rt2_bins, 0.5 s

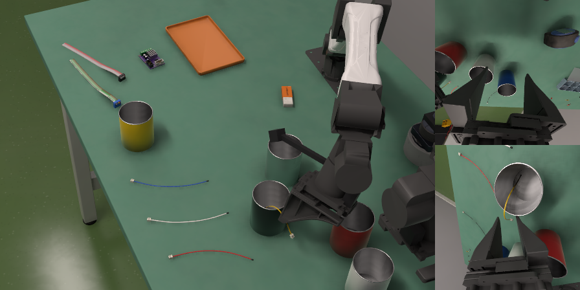R 392 102 85, 40 12 -91, -74 -54 -40, 32. L 231 314 152, 5 5 -100, -1 100 5, 75. Camera 817 749 1054, -28 -63 -72, -93 37 3

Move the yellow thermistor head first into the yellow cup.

0 134 131 123 131 126 129 153 128 128 128 128 128 128 0
